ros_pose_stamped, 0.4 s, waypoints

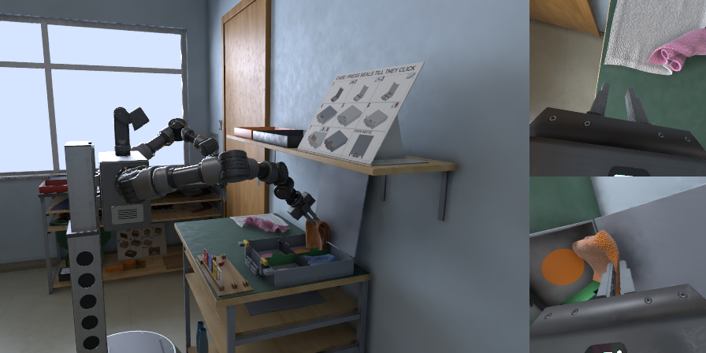R 769 -365 924, 69 -4 -72, 72 -3 69, 9. L 567 238 911, 24 -5 -97, -6 -100 3, 30. Base. Camera -53 -1699 1381, 40 90 -17, 91 -40 1
right_pose: {position: {x: 0.7691, y: -0.3648, z: 0.9239}, orientation: {x: 0.672, y: 0.640, z: 0.255, w: 0.270}}
right_gripper: {position: 0.0092}
left_pose: {position: {x: 0.5668, y: 0.2376, z: 0.9114}, orientation: {x: 0.992, y: -0.028, z: 0.121, w: 0.019}}
left_gripper: {position: 0.0301}
base: {forward: 0.0000, left: 0.0000, turn_left: 0.000}

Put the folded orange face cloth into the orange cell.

right_pose: {position: {x: 0.7642, y: -0.3637, z: 0.9131}, orientation: {x: 0.678, y: 0.645, z: 0.241, w: 0.255}}
right_gripper: {position: 0.0085}
left_pose: {position: {x: 0.5669, y: 0.2373, z: 0.9117}, orientation: {x: 0.992, y: -0.028, z: 0.122, w: 0.020}}
base: {forward: -0.0002, left: 0.0000, turn_left: 0.000}
